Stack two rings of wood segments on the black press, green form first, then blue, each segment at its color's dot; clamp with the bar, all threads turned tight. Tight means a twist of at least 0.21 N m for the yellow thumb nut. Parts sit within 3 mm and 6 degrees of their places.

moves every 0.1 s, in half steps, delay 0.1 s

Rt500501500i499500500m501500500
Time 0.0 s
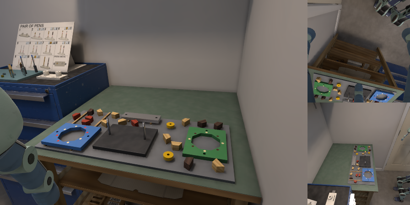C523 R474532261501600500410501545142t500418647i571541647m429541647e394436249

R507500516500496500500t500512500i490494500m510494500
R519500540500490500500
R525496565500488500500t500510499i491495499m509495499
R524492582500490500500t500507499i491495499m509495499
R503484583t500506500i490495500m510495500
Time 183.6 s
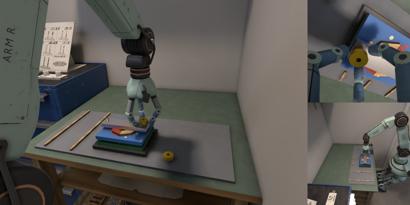C523 R485577394500600500402500520037t500473646i523513647m478513646e456464330

R500500500500384500500t500504501i495497500m504498501
R500500500501382502500
R500500500501410502500t500504500i495497500m504498500
R500500500500458500500i498499499m502499499
Rt500505498i494497497m507496497
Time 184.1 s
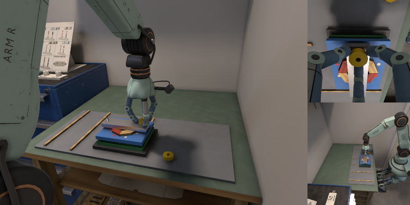C523 R485577394500600500433500426030t500476647i519511647m480511647e456464330

Rt500509496i489494494m512493494
Rt500511495i487492493m514492493
R500500500500526500500
R500498500500574500500
R500498500500606500500i488493494
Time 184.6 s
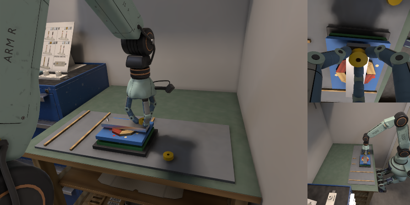C523 R485577394500600500431500428026t500478646i518510646m482511646e456464330

R499498498499616498500
R499498498499616498500
R500500500499618498500
R500498500500616500500
R499498498500616500500
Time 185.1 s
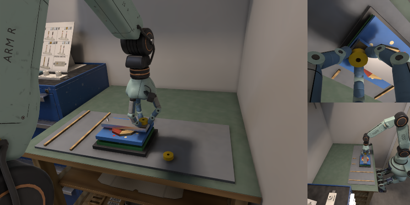C523 R485577394500600500403500526026t500478646i518510646m482511646e456464330

R501498497499618498500
R501498497499618498500
R499498498500616500500
R499498498500616500500
R501498497500616500500
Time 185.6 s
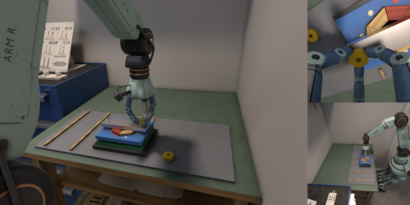C523 R485577394501600500480500598026t500478646i518510646m482511646e456464330

R501498497500618500500
R499498498498618501500
R499498498498618501500m512490494
R499498498499616498500
R499498498499616498500
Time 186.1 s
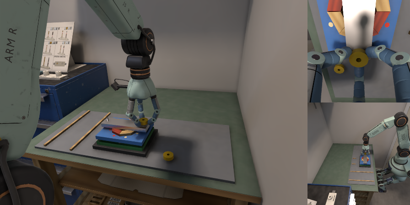C523 R485577394500600500579500561026t500479646i518510646m482511646e456464330

R499498498500618500500
R499498498500618500500
R499498498499616498500
R499498498499616498500
R499498498500618500500
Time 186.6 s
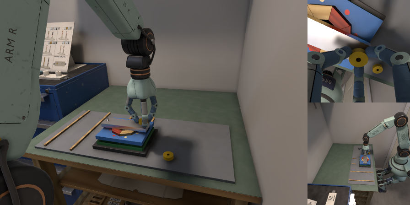C523 R485577394500600500590500456026t500478646i519510646m482511646e456464330

R499498498500618500500
R497498499500616500500t500505498i493497497m506496497
R498498501499616498500t500501500i500501500m500501500
R500498500499590498500t500498500i502501500m498501500
R500500500500544500500t500497500i503502500m497501500
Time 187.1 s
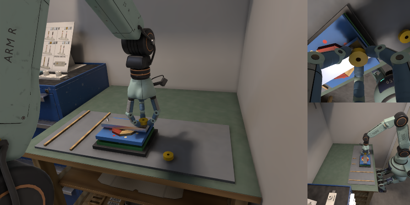C523 R485577394500600500501500400028t500477646i519510646m482511646e456464330

hold
hold
Ri501501500m497501500
Rt500499500
R500500500500474500500i501501500m498501500
R500500500500426500500
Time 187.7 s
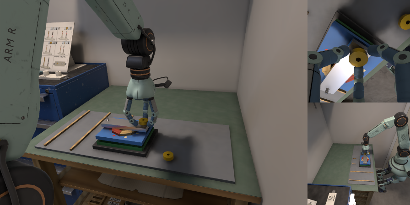C523 R485577394499600500482500402035t500474646i523512646m478513646e456464330

R500500500500394500500
R500498500501386502500
R500498500501384502500
R500500500500384500500
R500500500500384500500
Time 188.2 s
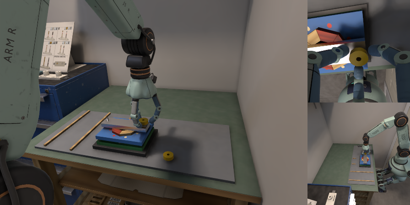C523 R485577394500600500567500426037t500473646i523513646m477513646e456464330

R500500500501384502500
R500500500501384502500
R500500500501384502500
R500500500500382500500
R500500500500384500500
